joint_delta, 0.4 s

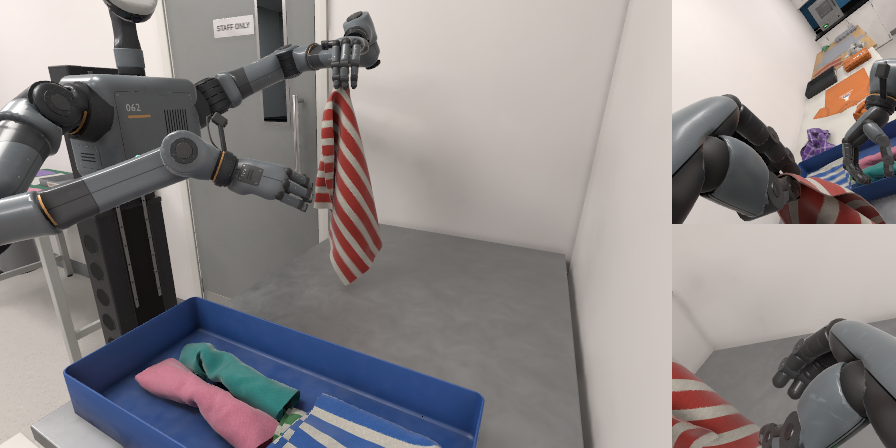R joints 22 50 -31 128 41 -44 88, 558 -33 1081, 6 85 -53, 100 -7 0, 34, tips 17 22 123, 26 72 125, 6 72 125, -15 72 121. L joints 110 85 -104 90 -11 55 110, 569 144 1290, 12 -39 -91, -27 87 -41, 0, tips 17 -40 123, 24 -54 125, 6 -52 124, -13 -48 121. Torso joints 690. Base. Camera 975 -640 1260, -45 83 -32, 88 47 0

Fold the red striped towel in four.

R500500500500500500500499t500500500i500500500m500500500r500500500 L500500500500500500500501t503477490i499513495m500505498r500500500 B500500500
